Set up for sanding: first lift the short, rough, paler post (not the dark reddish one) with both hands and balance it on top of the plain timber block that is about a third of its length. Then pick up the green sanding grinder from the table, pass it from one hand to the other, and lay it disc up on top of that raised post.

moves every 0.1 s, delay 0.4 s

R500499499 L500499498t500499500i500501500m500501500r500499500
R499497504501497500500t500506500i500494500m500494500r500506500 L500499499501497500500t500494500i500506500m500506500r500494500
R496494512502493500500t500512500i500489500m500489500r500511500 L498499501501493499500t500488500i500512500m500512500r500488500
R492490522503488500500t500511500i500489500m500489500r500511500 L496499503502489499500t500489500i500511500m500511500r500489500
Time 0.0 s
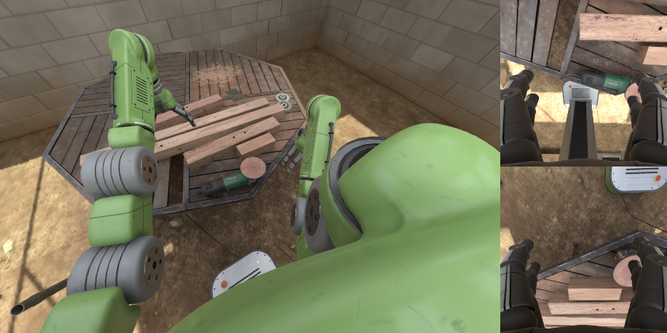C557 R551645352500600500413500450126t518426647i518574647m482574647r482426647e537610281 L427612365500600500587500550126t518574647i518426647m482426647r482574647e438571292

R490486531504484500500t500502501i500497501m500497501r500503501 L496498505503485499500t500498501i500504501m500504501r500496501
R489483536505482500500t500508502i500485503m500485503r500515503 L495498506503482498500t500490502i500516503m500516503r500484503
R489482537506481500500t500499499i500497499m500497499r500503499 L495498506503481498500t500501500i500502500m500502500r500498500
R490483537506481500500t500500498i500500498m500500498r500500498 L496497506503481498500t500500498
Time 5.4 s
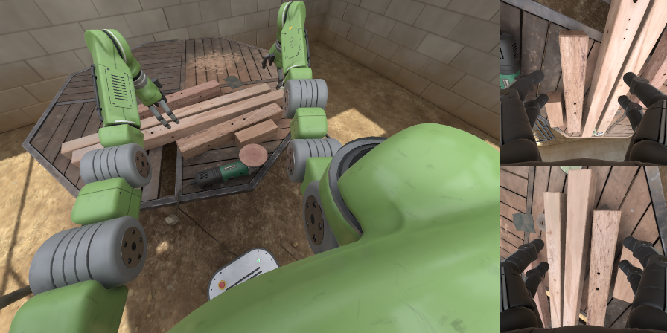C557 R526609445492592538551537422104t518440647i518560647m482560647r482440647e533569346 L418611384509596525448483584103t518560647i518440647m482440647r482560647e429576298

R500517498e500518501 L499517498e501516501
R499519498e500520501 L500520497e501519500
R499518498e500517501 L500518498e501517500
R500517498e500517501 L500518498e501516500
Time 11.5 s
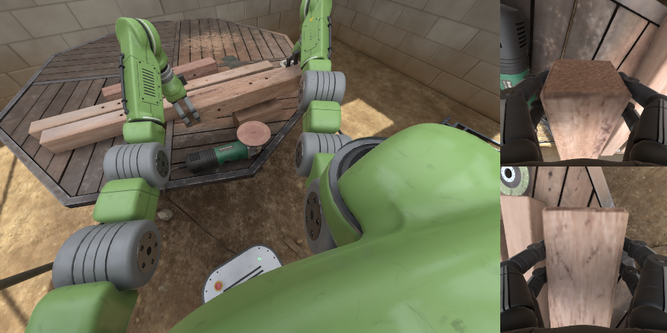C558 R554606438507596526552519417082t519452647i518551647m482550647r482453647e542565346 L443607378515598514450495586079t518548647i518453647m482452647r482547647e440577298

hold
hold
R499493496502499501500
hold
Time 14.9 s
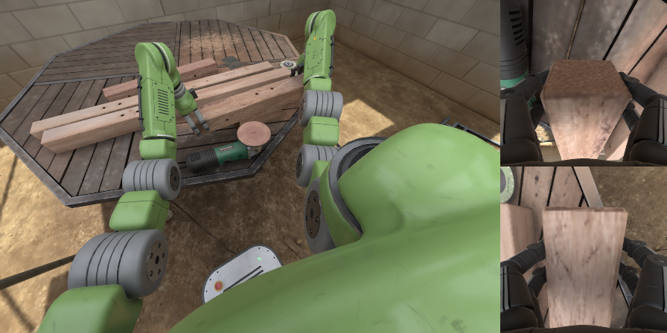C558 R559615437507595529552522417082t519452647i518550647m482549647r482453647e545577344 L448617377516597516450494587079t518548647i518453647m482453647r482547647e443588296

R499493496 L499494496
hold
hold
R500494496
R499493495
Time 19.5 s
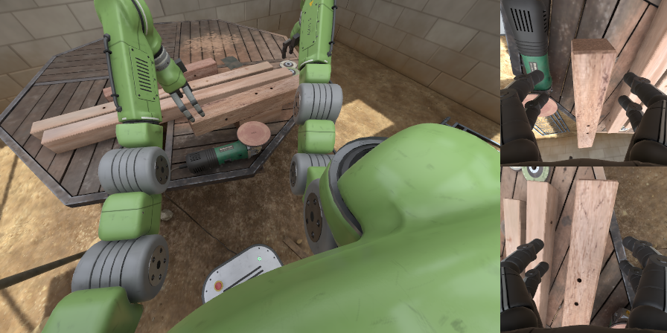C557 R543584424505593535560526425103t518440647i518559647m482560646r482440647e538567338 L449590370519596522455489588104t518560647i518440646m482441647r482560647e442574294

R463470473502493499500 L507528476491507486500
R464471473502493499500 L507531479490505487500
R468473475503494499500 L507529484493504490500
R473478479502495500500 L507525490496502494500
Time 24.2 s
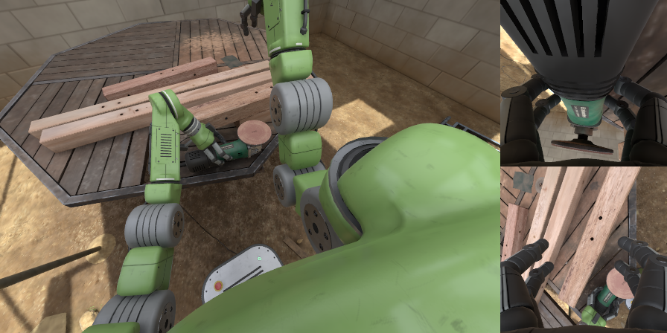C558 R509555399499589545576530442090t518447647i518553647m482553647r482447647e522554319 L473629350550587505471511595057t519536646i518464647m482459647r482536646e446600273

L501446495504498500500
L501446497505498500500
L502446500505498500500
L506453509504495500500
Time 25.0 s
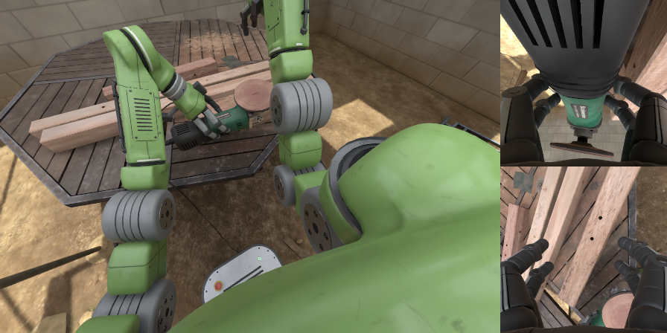C557 R509555399499589545576530442090t518447647i518553647m482553647r482447647e522555319 L475591351549585519465499594057t519536646i518463647m482459647r482536646e447583274

R496497495501499502500 L518486540504486503500
R492500494501499503500 L521482540504485502500
R494499494 L519488541503484502500t500477493i500537485m500530489r500473490
R496499497501500501500 L518506541502485502500t500512506i500480508m500484507r500522510
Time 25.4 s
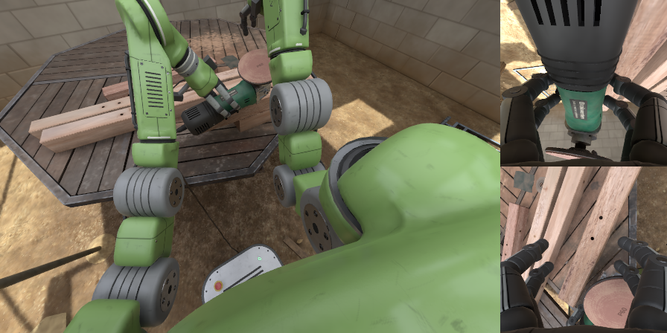C558 R509554399498589546576531443090t518447647i518553647m482553647r482447647e522555318 L481584366543585529452495588057t518535646i518462648m482460647r482533646e451577284

R498499499500500501500 L515509536502487503500t500515507i500474511r500524510
R499499500 L508508521501492502500t500514505i500476509r500522507
L502504506
R499498497
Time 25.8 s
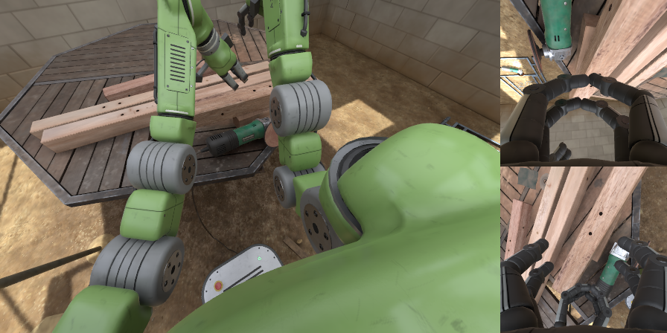C557 R507554399496589546577533445090t518447647i518553647m482553647r482447647e522555319 L489578384534585541436489576000t518512640i518499636m482491639r482503637e458569294

hold
Li500499500
hold
L500499499
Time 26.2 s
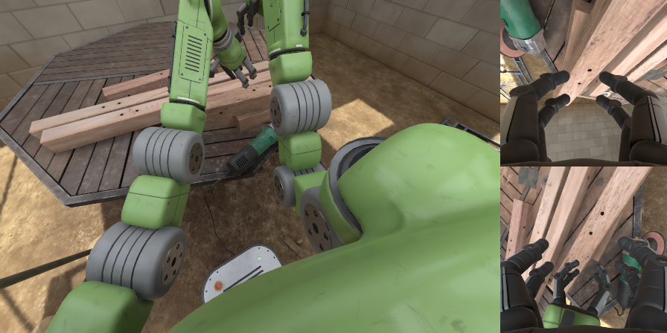C557 R506554399495589546576533445090t518447647i518553647m482553647r482447647e522555319 L492579391528585545429487569039t518528647i518473647m482473647r482527646e462564296

hold
hold
hold
hold
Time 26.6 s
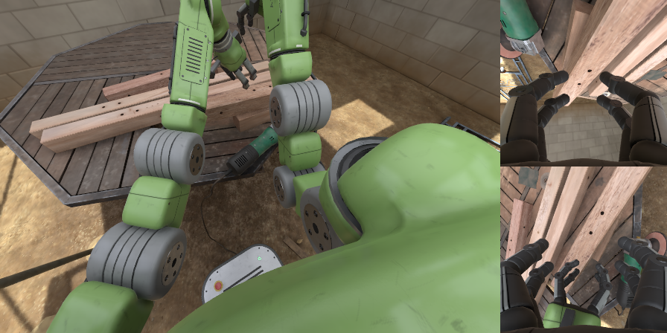C557 R506554399495589546576533445090t518447647i518553647m482553647r482447647e522555319 L492580392528585545429487569040t518528647i518472647m482472647r482528646e463564297

hold
hold
hold
hold
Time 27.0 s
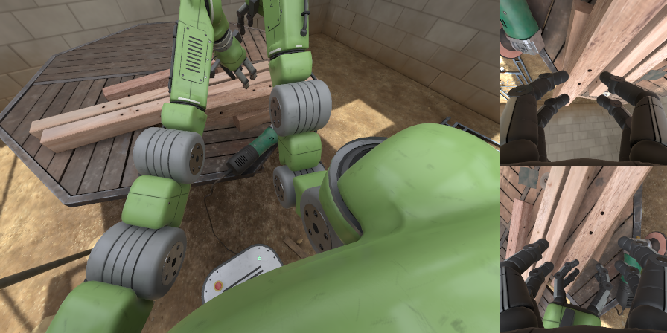C557 R506554399495589546576533445090t518447647i518553647m482553647r482447647e522555319 L492579392528585545429487569040t518528647i518472647m482472647r482528646e463564297

R506506503498503500500m500501500r500499500 L492501498500502501500i500499500m500499500r500501501
R513514510496506499500t500494500i500506500m500506500r500494500 L483503498500504502500t500506500i500494500m500493500r500507501
R520522518494510498500t500493500i500507500m500507500r500493500 L474506499500506504500t500512500i500488500m500488500r500512500
R525527522494512498500 L469508500500507505500t500516500i500484500m500484500r500516500
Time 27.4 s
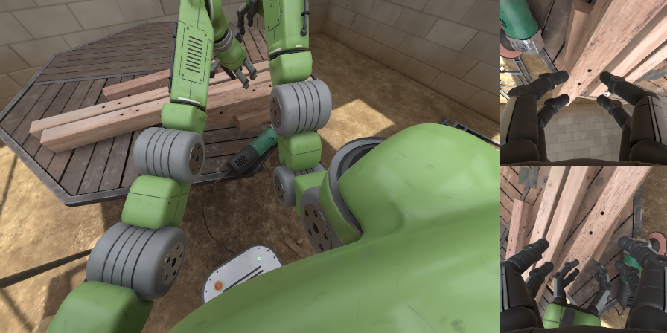C557 R506554399495589546576533445090t518447647i518553647m482553647r482447647e522555319 L492579392528585545429487569040t518528647i518472647m482472647r482528646e463564297

R528530524493513497500t500498500 L466509500500508505500t500517500i500482500m500482500r500518500
R528530523493513497500 L466509500500508505500t500517500i500482500m500482500r500518500
R527530523494514497500 L466508500500508506500t500515499i500484499m500484499r500516499
R528530523495514496500 L466507499500508506500
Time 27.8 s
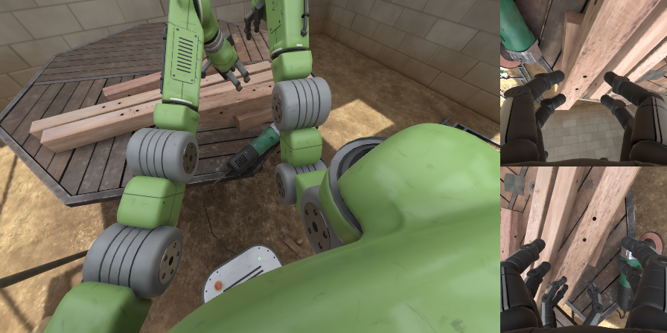C557 R513561404501592540571528435101t518441647i518558647m482559647r482441647e523556323 L484581392528586543434484574056t518537647i518464647m482464647r482536647e459564297

R528530523495514496500 L466507499500508505500t500504500
R528529523495514496500 L467507499500508505500i500498500m500498500r500502500
R524526521496512496500 L471507499499507504500
R520522517497510496500 L475505499500506504500
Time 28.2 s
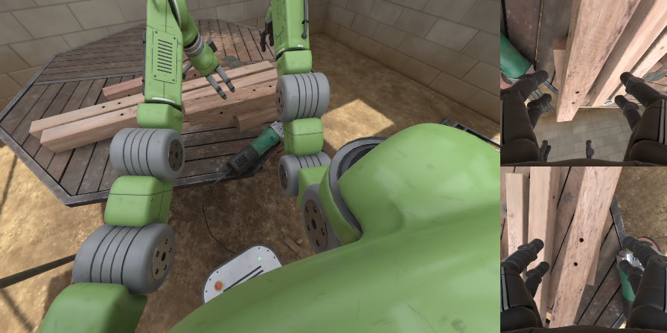C557 R525575414511595529557518420104t518440647i518560647m482560647r482440647e526558332 L470585392526588540445479581098t518558647i518443647m482443647r482557647e453564297

R516516512498508497500 L480504499500504503500
R511510508499505498500 L486502498500503502500
R505504503 L493501497
R502501500501501499500
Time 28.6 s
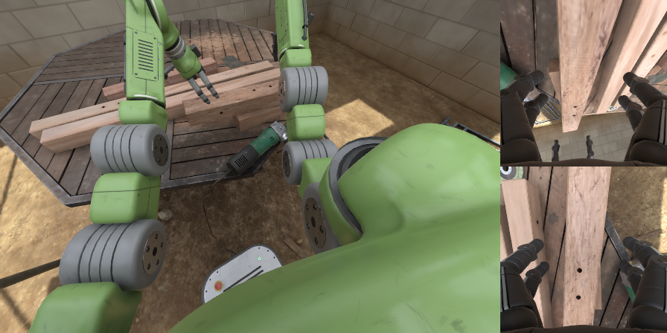C557 R536587424521596518542508410104t518440647i518560647m482560647r482440647e528560342 L457589393524590536455477586104t518560647i518440646m482440647r482560647e446562298

hold
L500499498
R499500498500500500500 L500501499
R501509498 L501509500500500501500
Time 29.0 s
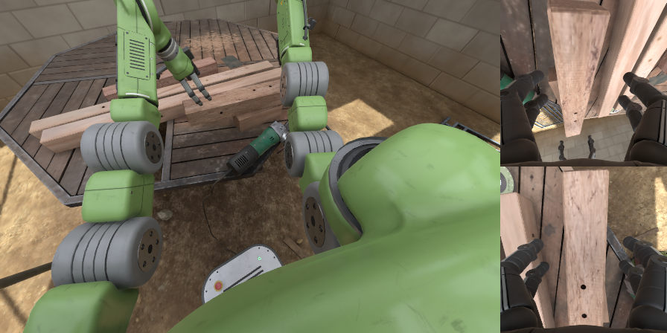C557 R540591427524596515536505407104t518440647i518560647m482560647r482440647e530560346 L452590393524590536459476588104t518560647i518440647m482440647r482560647e443561298

R504519499 L503519501500499502500
R506532500 L504532503500499502500
R505539501 L505539503500499502500
R503538499 L503537501
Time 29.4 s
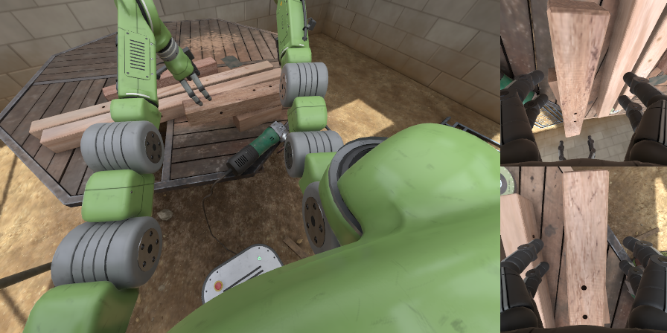C557 R540591428525596515536505407104t518440647i518560647m482560647r482440647e529560346 L452590393523590536459476588104t518560647i518440647m482440647r482560647e443561298

R501529498 L501530499
R500522497 L499523498
R500518498 L499518498
R500513498 L500514498
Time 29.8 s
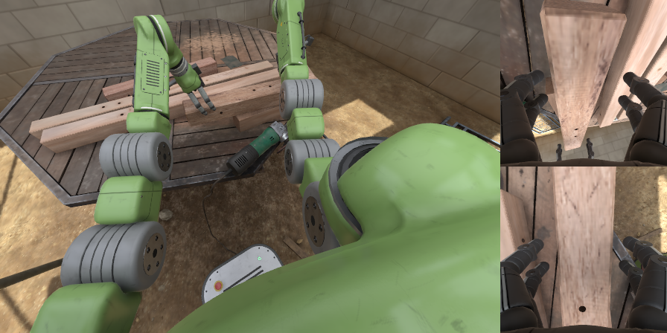C557 R542605428525596515536505407104t518440647i518560647m482560647r482440647e530570346 L454604395520591535459475588104t518560647i518440647m482440647r482560647e445568298

R499510498 L500510498
hold
hold
R500498498 L500499498
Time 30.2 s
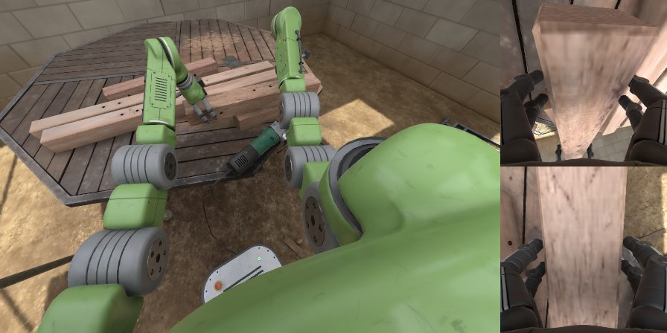C557 R543615428525596515536505407104t518440647i518560647m482560647r482440647e531578345 L454614395520591536459475588104t518560647i518440647m482440647r482560647e445576298

hold
Rt500505500i500497500m500498500r500502500 L500499498t500496500i500503500m500503500r500497500
Rt500510500i500492500m500492500r500508500 Lt500490500i500509500m500508500r500492500
Rt500513500i500488500m500488500r500511500 Lt500488500i500512500m500512500r500488500
Ri500488500m500488500r500511500 Lt500503500i500512500m500512500r500488500
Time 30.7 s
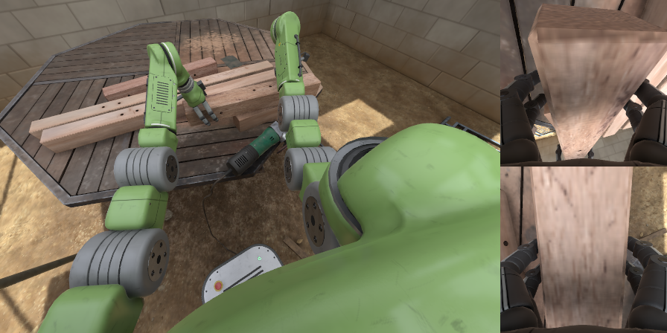C557 R543617428525596515536505407104t518440647i518560647m482560647r482440647e531580345 L454616395520591536459475588104t518560647i518440647m482440647r482560647e445578297

Ri500495500m500490500r500510500 Lt500502501i500506501m500505501r500495501
Rt500491500i500501500m500501500r500504500 Lt500489501i500519500m500517500r500484500
Rt500502501i500486500m500487500r500512500 Lt500474499i500531497m500530497r500470497
Rt500514500i500472497m500473497r500527497 Lt500472498i500536495m500535495r500465495
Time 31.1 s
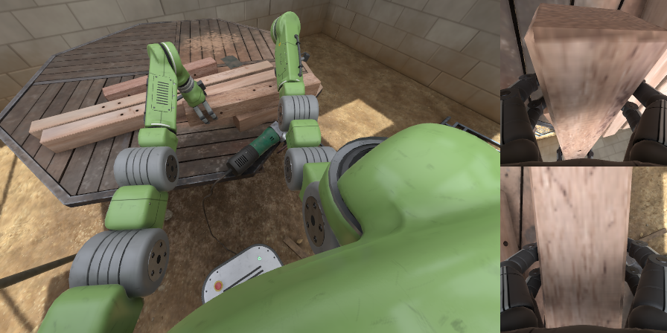C557 R543617428525596515536505407083t518451647i518550647m482551647r482449647e531580345 L454616395520591536459475588088t518552647i518448646m482448646r482551647e445578297

Rt500526498i500462492m500462492r500540492 Lt500477499i500538494m500537495
Rr500541492 Lt500482500i500540494r500467495
Rt500523498m500465493 Lm500538494
R500495497 L500496498
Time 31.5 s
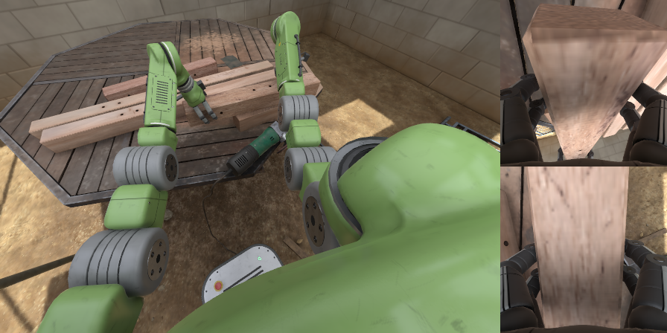C557 R543617428525596515536505407081t518448647i518545647m482546647r482450647e531580345 L454616395521591535459476588084t519549647i518449647m482450647r482547647e445577297

R500491497i500465493r500539493 L500492498
R500486497t500522498i500466493 L500486498
R501479497 L501480497503499501500
R500474497499498499500t500520499i500466493m500466493r500538494 L503476491501497501500
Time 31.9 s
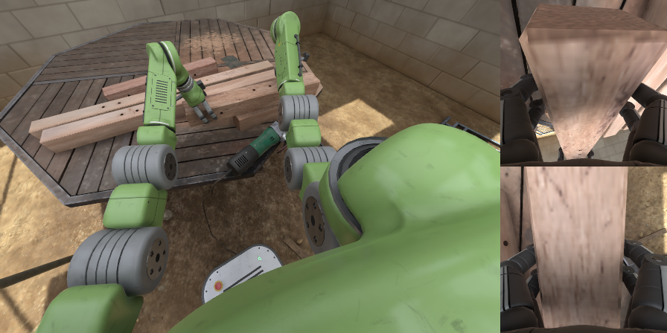C558 R543617428525596515536505407078t518450647i518544647m482545647r482451646e531580345 L454616394521592534459477588083t519549646i518449647m482450647r482547647e445576297

R500475496497495498500 L505474483499495500500
R499477496495494497500 L507480478498493499500
R499483497494494497500 L508488478497493498500
R499488497495494497500 L508493481497493498500
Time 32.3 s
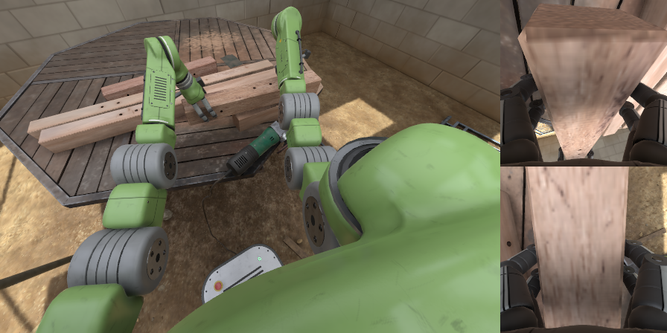C558 R543614428525596515536505407078t518450647i518545647m482545647r482451646e531578343 L455612393521592534459477588083t519548647i518449647m482450647r482546647e445575296

R500493496495495497500t500519499i500467493m500467494r500536494 L507493484497494499500
R500493496496496498500 L505494486498496500500
L503493489499497500500
R499493494499499499500
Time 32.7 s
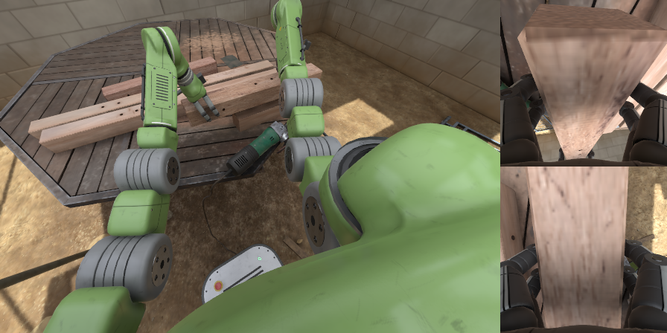C558 R543608428526596511544498410078t518450647i518545647m482545647r482451647e530570346 L458607387521593531450483585083t519548647i518449647m482450647r482546647e447576295

L500494495
R500493494499500499500 L499495496
hold
L499495497502499502500
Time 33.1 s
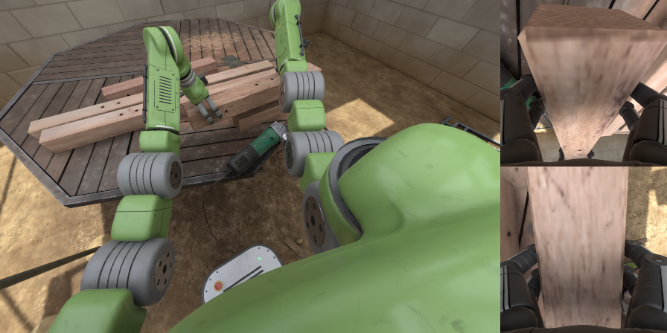C558 R543608429527596508549494413078t518450647i518545647m482545647r482451647e530566347 L460607383521594528446488583083t519548647i518449647m482450647r482546647e448578293

hold
hold
hold
hold
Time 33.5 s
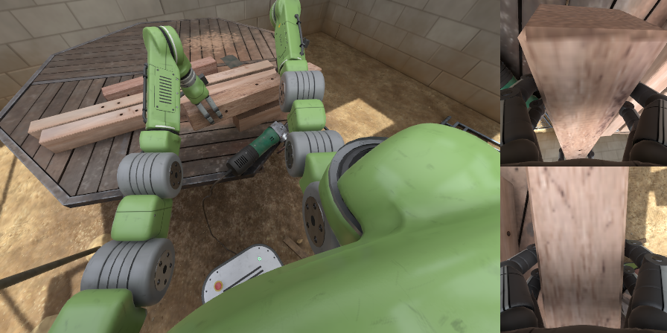C558 R543608428528596508549493413078t518450647i518545647m482545647r482451646e530566347 L460607382521594527446488583083t519548647i518449647m482450647r482546647e448578293

R499496494500500499500 L498497496503500501500
R499498493501501500500 L498499496504500502500
R500501492503501501500 L498502496505500503500
R501503492504501502500 L499503496506500504500
R500506492 L499507496505500504500
R500507494501501501500 L498508497504500503500
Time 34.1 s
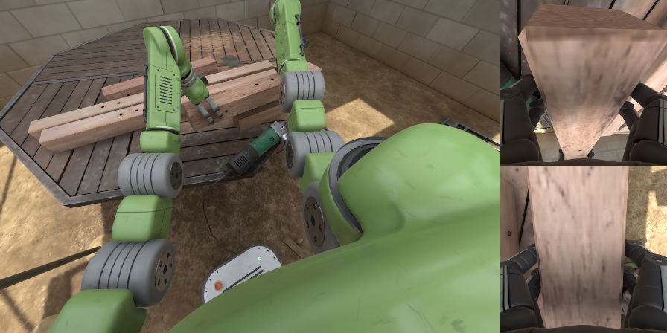C558 R543608428527596509549494413078t518450647i518545647m482545647r482451646e530566347 L460607382520594528446486583083t519548647i518449647m482450647r482546647e448578292

R499506495 L498508497
R499505496500500499500 L499506497
R499501496 L499503496
R499500495 L499501496
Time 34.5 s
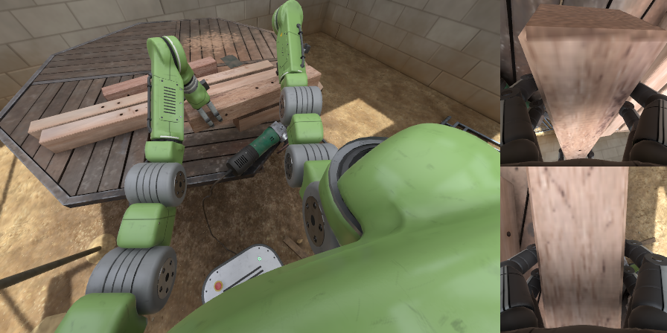C558 R543612427525596513548500412078t518450647i518545647m482545647r482451646e531575344 L460610383517593533448480583083t519548647i518449647m482450647r482546647e449584290

R499498495 L499499497
R500499496 L499500497
R500500496
L500500497
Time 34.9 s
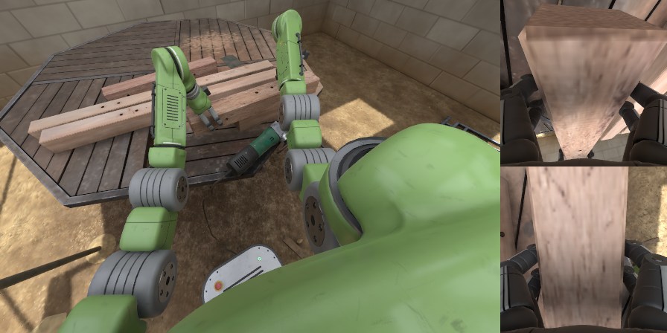C558 R543617427524596515547502412078t518450647i518545647m482545647r482451646e531579343 L460615382517593534448479583082t519548647i518449647m482450647r482546647e449588289

hold
hold
R499494497 L500496497501500500500
hold
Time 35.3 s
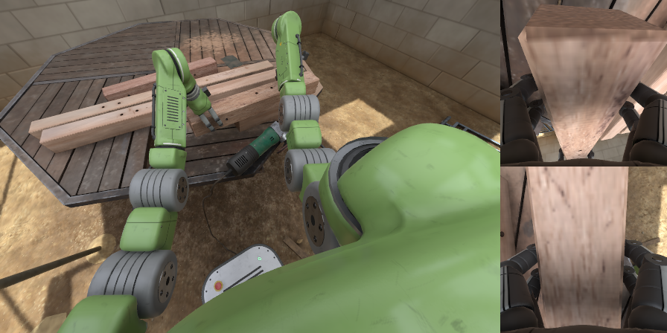C558 R543617428524596515547502412078t518450647i518545647m482545647r482451646e531579344 L460616383517592534448479583083t519548647i518449647m482450647r482546647e449588290

hold
L499496497
hold
R499495496500500499500
R499494496 L499495497
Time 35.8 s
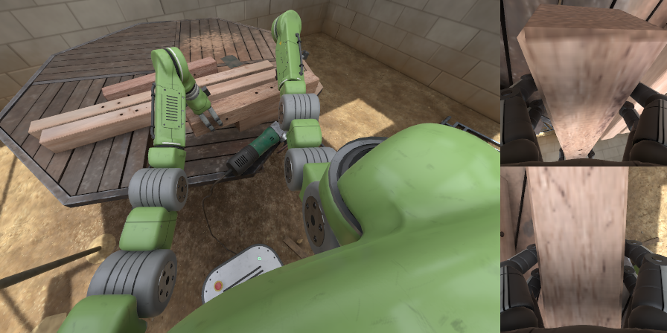C558 R543617428524596515547501412078t518450647i518545647m482545647r482451646e531579344 L460615383518592534448480583082t519548647i518449647m482450647r482546647e449588290

hold
R499494497499500500500
hold
R499493496500500499500
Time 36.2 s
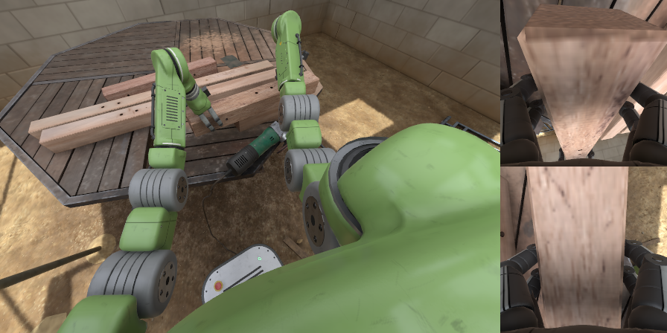C558 R543617428524596515547502412078t518450647i518545647m482545647r482451646e531579344 L459615383518592534448479583082t519548647i518449647m482450647r482546647e449588290

hold
L499495496
hold
R500497496500500500500t500514500i500477497m500477497r500526498 L500498497500500500500t500488500i500528497m500527497r500477497
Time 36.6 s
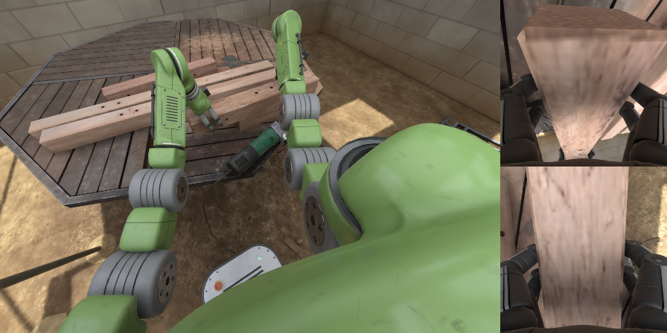C558 R543617428524596515547502412078t518450647i518545647m482545647r482451647e531579344 L459615383518592534448480583082t519548647i518449647m482450647r482546647e449588289

Rt500504500i500493500m500493500r500508500 Lt500496500i500508500m500508500r500493500
Rt500499500i500501500m500501500r500499500 Lt500501500i500499500m500499500r500501500
Rt500499500i500501500m500501500r500499500 Lt500501500i500499500m500499500r500501500
Rt500499500i500502500m500502500r500499500 Lt500502500i500499500m500499500r500502500
Rt500499500i500502500m500502500r500499500 L500499497t500502500i500498500m500498500r500502500
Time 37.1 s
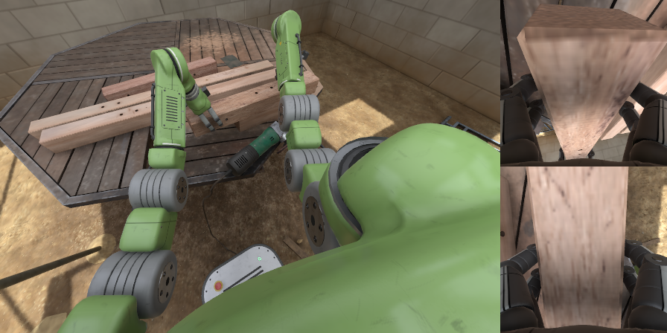C558 R543617428524596515547502412079t518450647i518545647m482545647r482451647e531579343 L460615383518592534448480583082t519548647i518449647m482450647r482546647e449588289

Rt500496500i500508500m500507500r500496500 Lt500505500i500494500m500494500r500508500
R500501497t500491500i500513500m500512500r500490500 Lt500509500i500493500m500493500r500513500
Rt500491500r500490500 Lt500509500i500495500r500510500
Rt500495499i500506499m500506499r500496500 Lt500507500r500504500
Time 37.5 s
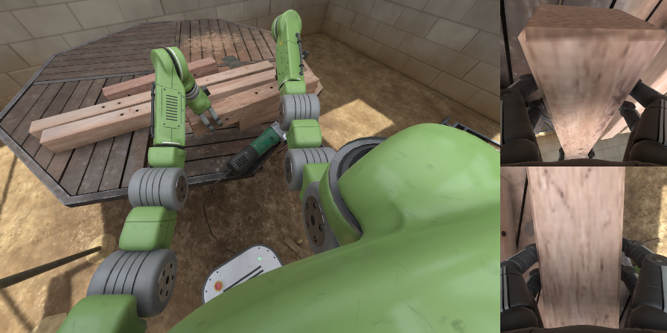C558 R543616428524596515547502412084t518447647i518547647m482547647r482448647e531579344 L460615383518592534448480583088t519551647i518447647m482448647r482549647e449587290

Rt500501500r500501500 Lt500501500
Rt500503500 Lt500498500
R499499498m500501500
Rr500501500
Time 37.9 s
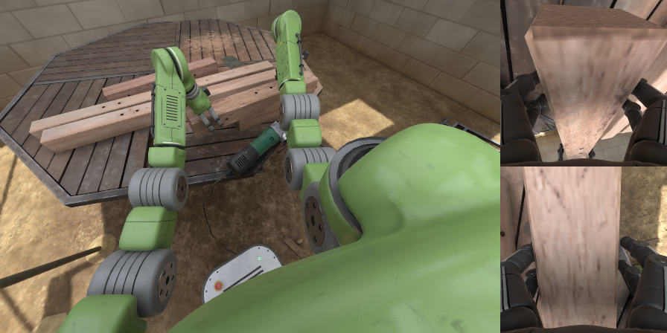C557 R543616428524596515547502412104t518438647i518558647m482558647r482439647e531579345 L460615383518592534448480583104t519560647i518441647m482441647r482560647e449587291

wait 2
R500498498
R500495498e500497501 L500496498e501496501
R500489498e500491501 L500490498e501490501
R500483498e500484501 L500483498e500484501
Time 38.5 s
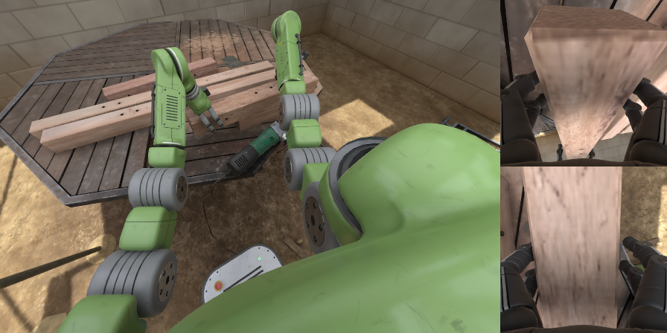C557 R543616428524596515547502412104t518440647i518560646m482560647r482440647e531579345 L459615383518592534448480583104t519561647i518440647m482441647r482560647e449588291

R500477498e500479501 L500477498e500479502
R500474497e500477501 L499474498e500476502
R500474498e500476501 L499475499e500475502
R499477498e500477501 L500477499e500477501
R499478498e500478501 L500479498e501478501
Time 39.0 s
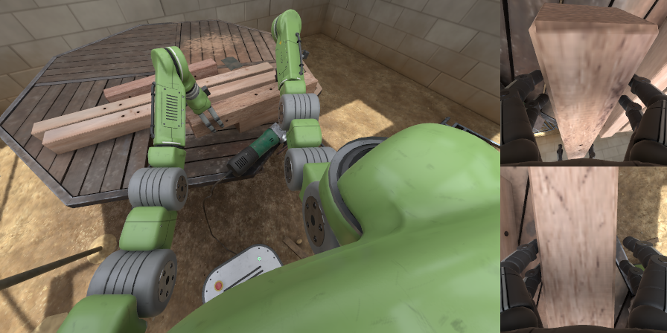C557 R543616428524596515547502412104t518440647i518560646m482560647r482440647e531579345 L460615383518592534448480583104t519561647i518440647m482441647r482560647e449587291

R499478498e500478500 L500478498e501478501
R500477498e501478501 L499478498e500477501
R500477498e501478501 L500477498e500477501
R500478498e501479501 L500479498e500478501
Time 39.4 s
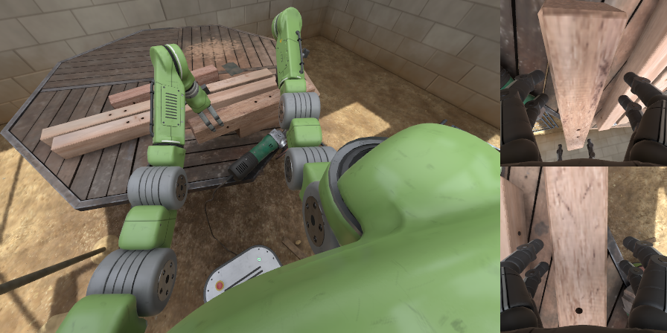C557 R543615428524596515547502412104t518440647i518560646m482560647r482440647e531578345 L459613383518592534448480583104t519561647i518440647m482441647r482560647e449587291

R500478498e500479500 L500479498e501478501
R500478498e500479500 L499479498e500478501
R500478498e500479500 L499478499e500478501
R499479497e500479501 L499478498e500479501
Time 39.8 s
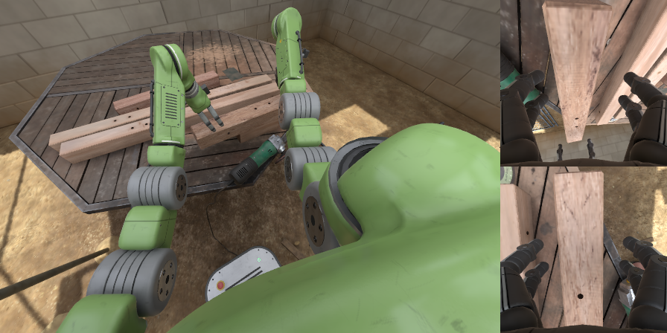C557 R543614428524596515547502412104t518440647i518560646m482560647r482440647e531578345 L459613383518592534448480583104t519561647i518440647m482441647r482560647e449586291

R499479498e500479501 L500479498e501479501
R500479498e500479501 L500480498e501479501
R500479498e501480501 L500480498e501479501
R500482497e500482500 L500482498e500481501
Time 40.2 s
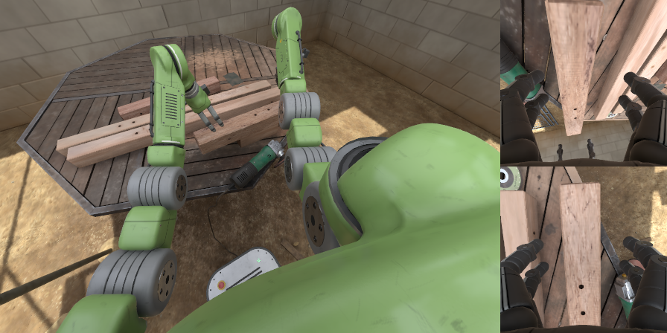C557 R543614428524596515547502412104t518440647i518560646m482560647r482440647e531578345 L459613383518592534448480583104t519561647i518440647m482441647r482560647e449586291

R499487498e500486500 L499488498e500485500
R499494498e500493500 Le500492500
L499498499
hold
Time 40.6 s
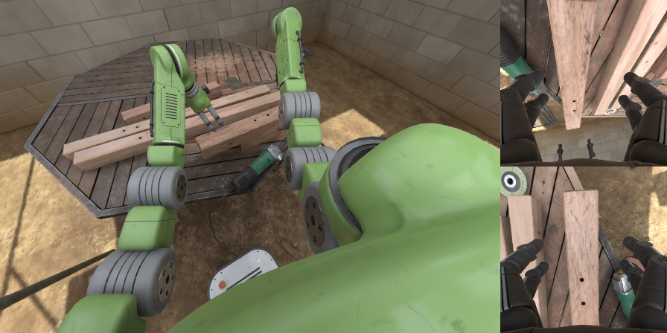C557 R543614428524596515547502412104t518440647i518560646m482560647r482440647e531578345 L460613383518592534448480583104t519561647i518440647m482441647r482560647e449586291

hold
hold
R504497494502499501500t500503500i500497500m500497500r500503500 L509503492500499501500t500497500i500502500m500502500r500499500
R509496490505497503500t500505500i500495500m500495500r500505500 L520509487498497503500t500495500i500504500m500504500r500493500
